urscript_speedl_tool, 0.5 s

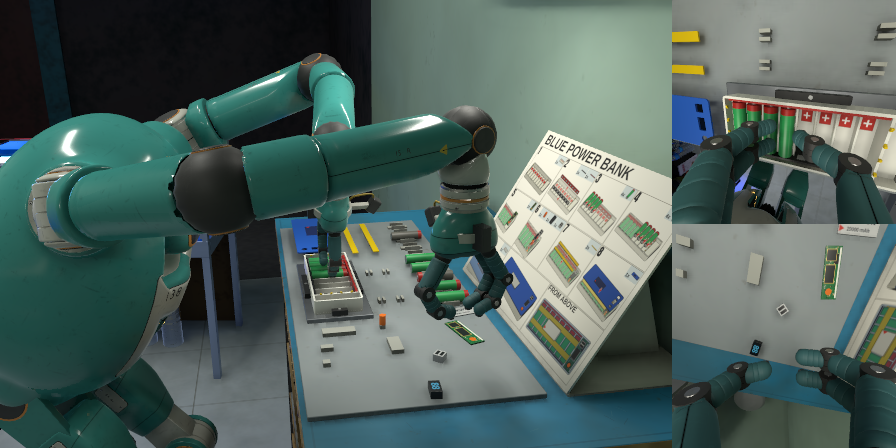R 155 381 744, 2 100 -2, 90 -1 43, 22, tips 0 -21 130, 12 19 131, -12 19 131. L -19 429 1048, -4 97 25, 13 26 -96, 17, tips 0 18 145, 12 -16 147, -12 -16 146. Base. Camera 481, -1 32 95, 100 2 0

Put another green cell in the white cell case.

speedl(in_tool([0.000, 0.000, 0.000, 0.00, 0.00, 0.00]), a=5) # right
rq_move(209) # right
set_thumb([0.000, 0.000, 0.000]) # right
set_index([0.000, 0.000, 0.000]) # right
set_middle([0.000, 0.000, 0.000]) # right
speedl(in_tool([0.191, -0.077, -0.011, -0.25, 0.00, -0.04]), a=5) # left
rq_move(210) # left
set_thumb([0.000, 0.002, 0.000]) # left
set_index([0.000, -0.003, 0.000]) # left
set_middle([0.000, -0.003, 0.000]) # left
set_base([0.000, 0.000, 0.000])
